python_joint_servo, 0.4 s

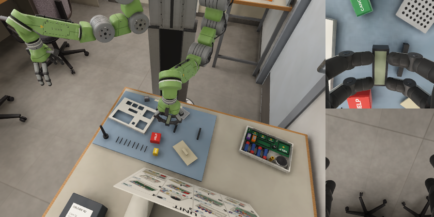R joints 52 -17 95 38 111 158 53, 335 -522 946, 0 0 -100, 99 11 0, 126, tips 18 -74 147, 18 74 147, -18 74 147, -18 -74 147. L joints -19 -23 71 64 60 -148 -15, 441 72 847, 0 0 -100, 7 100 0, 14, tips 18 16 130, 18 -15 131, -18 -15 130, -18 15 130. Torso joints 668. Base. Camera 922 140 1579, -59 -12 -80, -19 98 0
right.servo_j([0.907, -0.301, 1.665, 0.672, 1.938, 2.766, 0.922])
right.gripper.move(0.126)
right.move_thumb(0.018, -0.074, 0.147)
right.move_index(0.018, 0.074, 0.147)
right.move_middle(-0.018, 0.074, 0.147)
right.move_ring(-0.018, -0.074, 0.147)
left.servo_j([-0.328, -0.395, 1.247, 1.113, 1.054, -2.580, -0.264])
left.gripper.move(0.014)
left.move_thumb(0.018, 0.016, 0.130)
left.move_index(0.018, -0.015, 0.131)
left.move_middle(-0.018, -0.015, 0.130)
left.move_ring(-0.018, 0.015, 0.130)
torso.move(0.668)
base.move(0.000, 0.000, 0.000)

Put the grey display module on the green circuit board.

right.servo_j([0.907, -0.299, 1.663, 0.672, 1.938, 2.765, 0.923])
left.servo_j([-0.057, -0.383, 1.291, 1.054, 1.042, -2.570, -0.222])
left.gripper.move(0.000)
left.move_thumb(0.018, 0.012, 0.128)
left.move_index(0.018, -0.007, 0.127)
left.move_middle(-0.018, -0.008, 0.126)
left.move_ring(-0.018, 0.007, 0.126)
